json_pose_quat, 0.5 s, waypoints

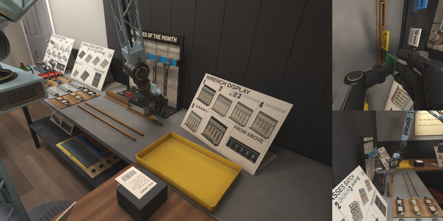R 578 -312 926, 43 -6 -90, 89 -12 43, 0, tips 0 0 169, 30 27 179, 0 22 180, -30 27 179. Camera -171 -827 1437, 75 46 -48, 53 -84 3
{"arm": {"position": [0.578, -0.312, 0.926], "rotation": [0.168, 0.735, 0.641, 0.143], "gripper": 0.000, "thumb": [0.000, 0.000, 0.169], "index": [0.030, 0.027, 0.179], "middle": [0.000, 0.022, 0.180], "ring": [-0.030, 0.027, 0.179]}}

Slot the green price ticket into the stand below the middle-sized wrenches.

{"arm": {"position": [0.616, -0.223, 0.950], "rotation": [0.166, 0.735, 0.642, 0.143], "thumb": [0.000, 0.001, 0.169], "middle": [0.000, 0.018, 0.179]}}
